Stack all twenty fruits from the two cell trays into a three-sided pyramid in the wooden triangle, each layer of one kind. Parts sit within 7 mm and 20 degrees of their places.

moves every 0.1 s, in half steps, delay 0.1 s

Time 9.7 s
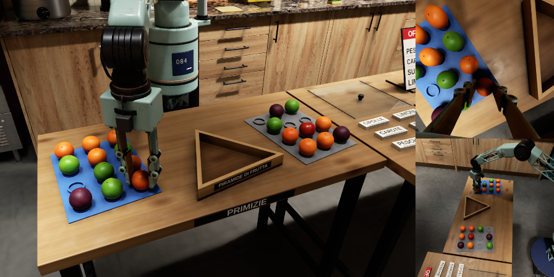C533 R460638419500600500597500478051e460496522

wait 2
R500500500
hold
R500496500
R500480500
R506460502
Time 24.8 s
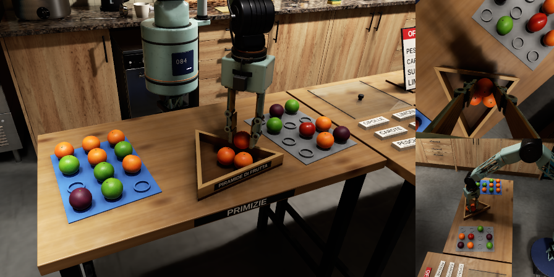C533 R529629452501600501589499454050e502470540

R500508500
hold
hold
R500512500
R500524500
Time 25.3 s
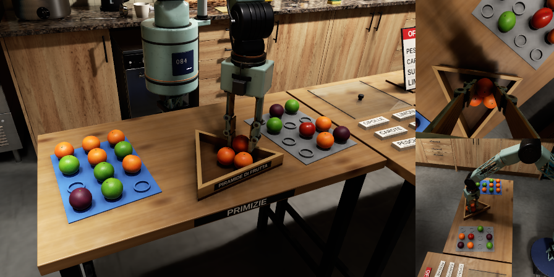C533 R529631452500600500589500454050e502472540

R500530500
R500522500
R500514500
R500510500500502500509
hold
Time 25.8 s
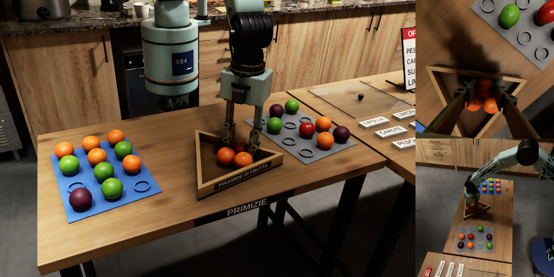C533 R529638452500600500589500454050e503476537

hold
hold
hold
hold
R500478500
R496452501500498500507
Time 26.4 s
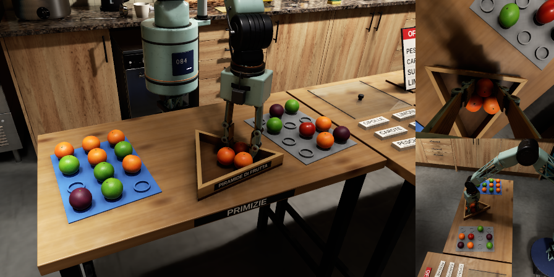C533 R529636452500600500588500453060e503475538

R474432495
R449430489500498500500
R421444484502494501500
R403460480502492501500
R394478477502490501500
